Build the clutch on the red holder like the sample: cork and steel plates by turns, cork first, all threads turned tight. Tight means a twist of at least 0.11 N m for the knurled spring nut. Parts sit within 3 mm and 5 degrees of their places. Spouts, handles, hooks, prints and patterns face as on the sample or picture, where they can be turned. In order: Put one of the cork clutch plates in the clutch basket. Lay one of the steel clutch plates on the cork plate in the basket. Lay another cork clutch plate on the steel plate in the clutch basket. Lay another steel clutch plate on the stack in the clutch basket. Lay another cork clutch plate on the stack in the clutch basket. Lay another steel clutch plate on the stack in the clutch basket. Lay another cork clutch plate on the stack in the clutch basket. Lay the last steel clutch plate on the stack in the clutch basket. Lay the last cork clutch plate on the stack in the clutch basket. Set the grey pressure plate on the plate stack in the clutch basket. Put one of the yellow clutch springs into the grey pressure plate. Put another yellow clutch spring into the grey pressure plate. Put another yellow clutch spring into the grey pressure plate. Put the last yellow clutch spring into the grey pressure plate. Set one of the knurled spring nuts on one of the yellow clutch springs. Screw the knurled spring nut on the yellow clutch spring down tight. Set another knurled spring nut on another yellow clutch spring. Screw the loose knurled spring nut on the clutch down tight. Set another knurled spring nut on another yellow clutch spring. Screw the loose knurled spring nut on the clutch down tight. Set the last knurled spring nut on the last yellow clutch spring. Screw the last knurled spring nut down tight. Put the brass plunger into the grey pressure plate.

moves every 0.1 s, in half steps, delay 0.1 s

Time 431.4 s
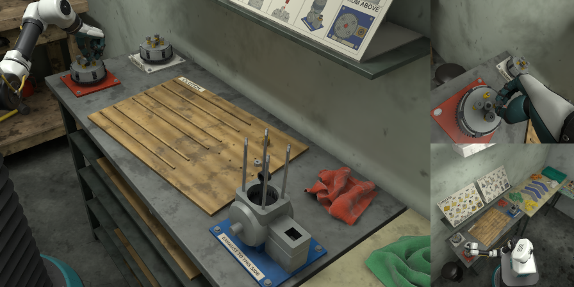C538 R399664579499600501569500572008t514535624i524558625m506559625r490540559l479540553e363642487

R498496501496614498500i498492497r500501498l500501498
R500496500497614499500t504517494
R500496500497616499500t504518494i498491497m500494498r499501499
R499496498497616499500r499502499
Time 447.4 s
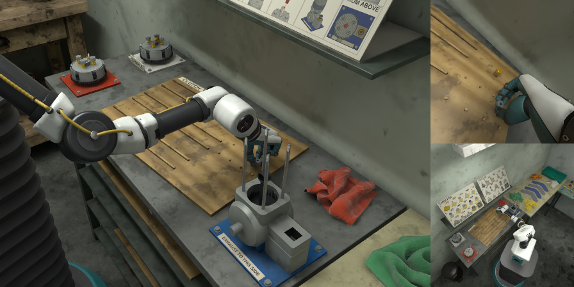C538 R530678467500600500572500569009t515534624i524558625m506559625r490540559l479540553e441623414

R475434521500476500500
R461440530500466500500t500510497r500501499l500501499
R458446533500462500500
R459450536500460500500
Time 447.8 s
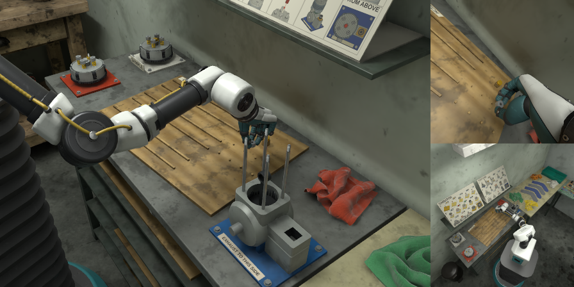C538 R525668471500600500559500581009t515534624i524558625m506559625r490541557l478541552e442621410

R461454537500458500500r500501499l500500499
R461460537500458500500
R459472536499460502500
R457484535501460503500
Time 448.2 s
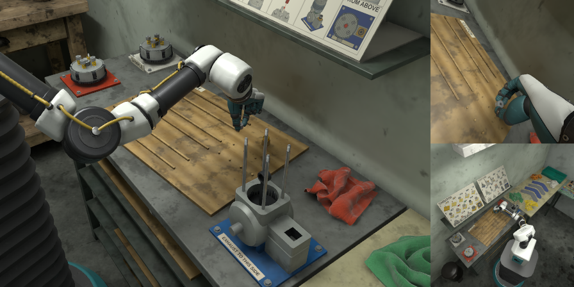C538 R517660478501600500533500594009t515534624i524558625m506559625r490542556l478542551e444619411

R459492536502460501500
R460496534500460500500
R460496534500460500500
R464494529500466500500
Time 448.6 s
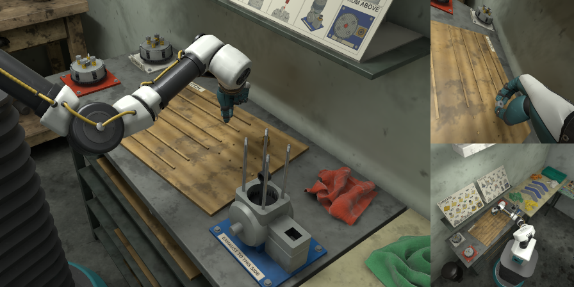C538 R509659486500600500505500600009t515534624i524558625m506559625r490542556l478542551e445620416

R472496522500476500500
R483496512500486500500
R491498505
hold
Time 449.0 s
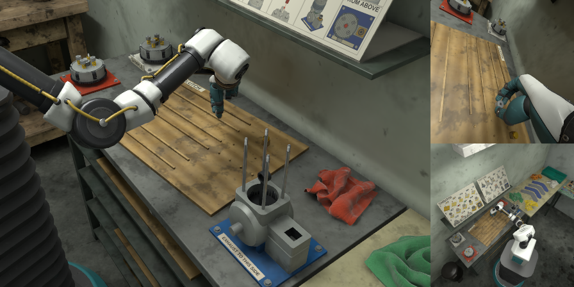C538 R504659490500600500489500599009t515534624i524558625m506559625r490542556l478542551e444621422

R498496499
hold
B500502503
B500507513
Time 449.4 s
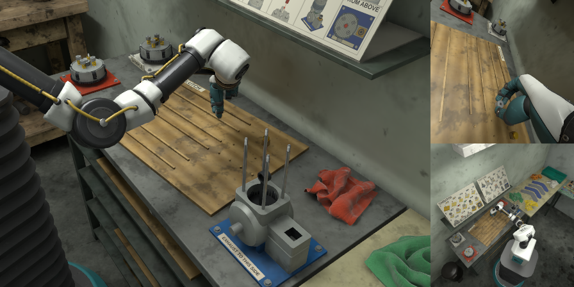C538 R504659490500600500489500599009t515534624i524558625m506559625r490542556l478542551e444620422

B500514528
B500521544
B499528556
B499533566
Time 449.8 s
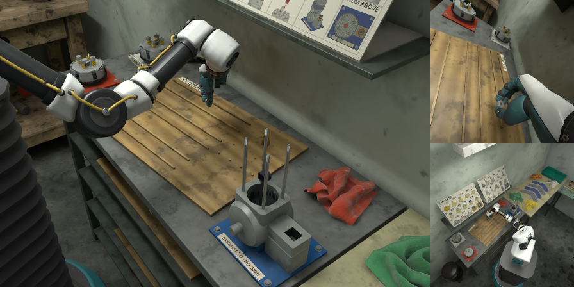C538 R492659513500600500478500598009t515534624i524558625m506559625r490542556l478542551e440621438

B498536572
B498537576
B498538576
B499536572
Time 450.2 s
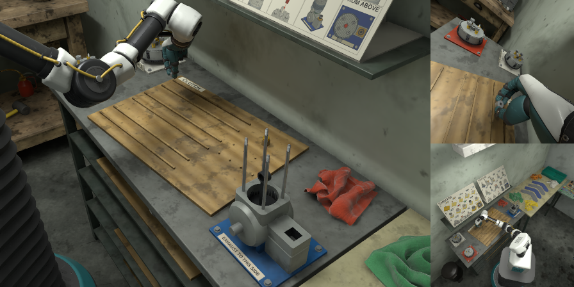C538 R466659547500600500460500592009t515534624i524558625m506559625r490542556l478542551e431621460

B499532565
B499527556
B499521544
B500514530
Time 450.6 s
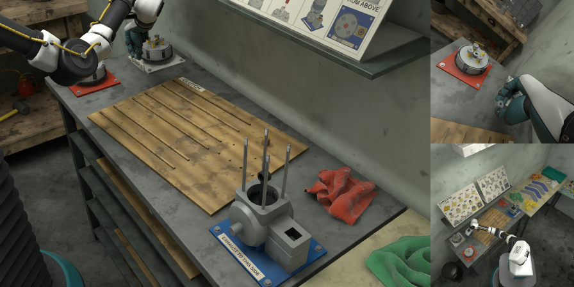C538 R435659574500600500444500583009t515534624i524558625m506559625r490542556l478542551e416620484

B500507514
R500498497501500502500
hold
hold
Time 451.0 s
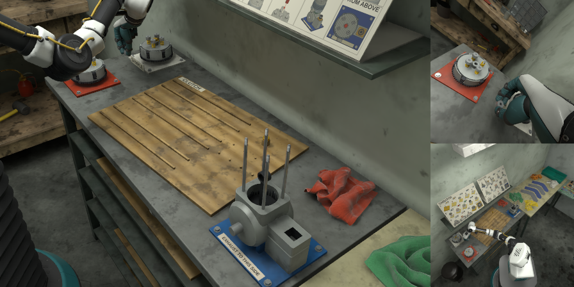C538 R429659578500600500441500581009t515534624i524558625m506559625r490542556l478542551e411620490

hold
hold
R480494502500488500500
R467496506500476500500
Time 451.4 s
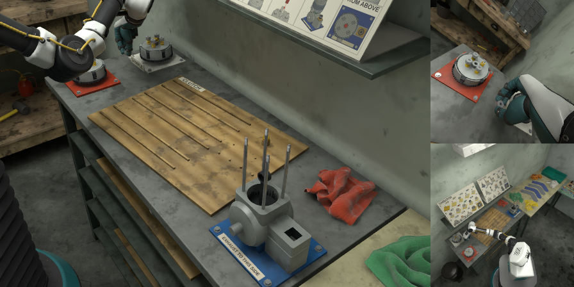C538 R429659578500600500441500580009t515534624i524558625m506559625r490542556l478542551e411620490

R457496508500468500500
R451496510499464498500
R449496511499464498500
R449494511500462500500
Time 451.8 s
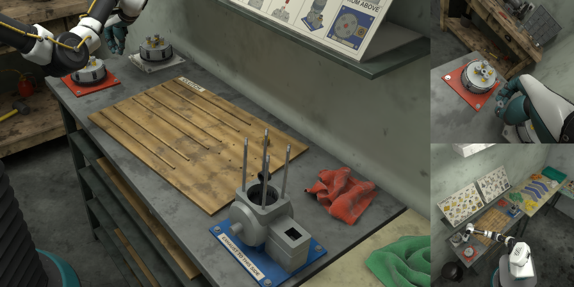C538 R419659581500600500421500562009t515534624i524558625m506559625r490542556l478542551e405621498

R450496508500462500500
R450496508500464500500
R448496509500464500500
R449496511500462500500
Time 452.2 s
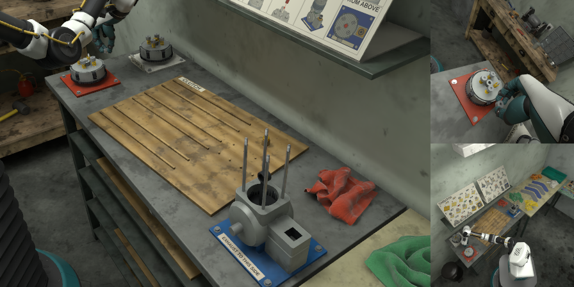C538 R410659583500600500409500542009t515534624i524558625m506559625r490542556l478542551e400621504

R449496511500462500500
R448496509500464500500
R450496508500464500500
R454496508500466500500
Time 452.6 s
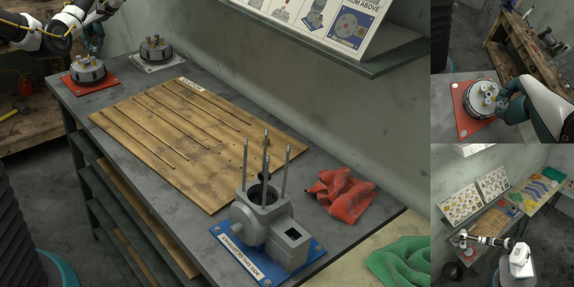C538 R400659585500600500401500516009t515534624i524558625m506559625r490542556l478542551e392619513

R467500506500476500500
R480506502499486498500
hold
R496500498
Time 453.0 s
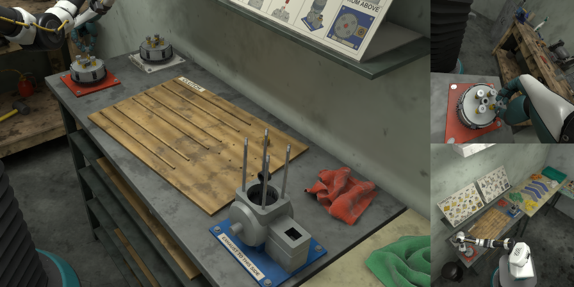C538 R394660587500600499400500501009t515534624i524558625m506559625r490542556l478542551e386616519

hold
hold
R498500497
R499506496503500501500
R499508496
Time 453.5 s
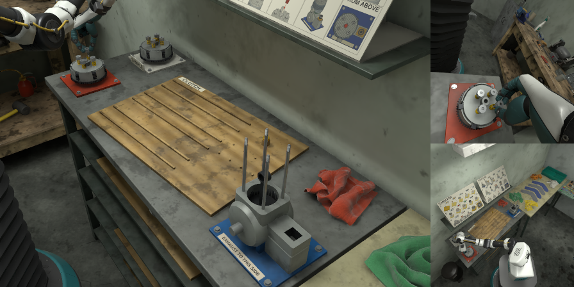C538 R394660587500600499400500501009t515534624i524558625m506559625r490542556l478542551e386616519

R501508497
R499506498
R499506498
R496502498
